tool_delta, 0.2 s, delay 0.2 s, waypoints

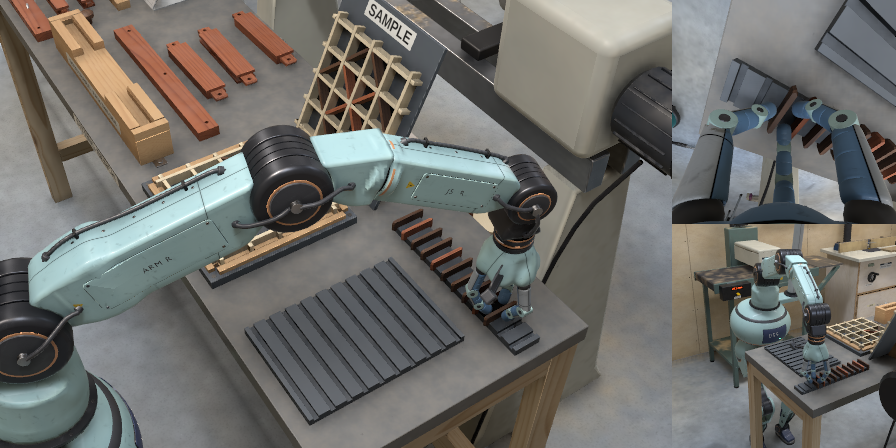R 253 1059 868, 0 100 0, -54 0 84, 21, tips 0 -18 147, 17 9 147, -16 9 146. Base. Camera 1092, 0 71 70, 100 1 0

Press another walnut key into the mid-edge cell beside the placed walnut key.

R500500502501500500494t500505500i496498500m504498500 B500500500
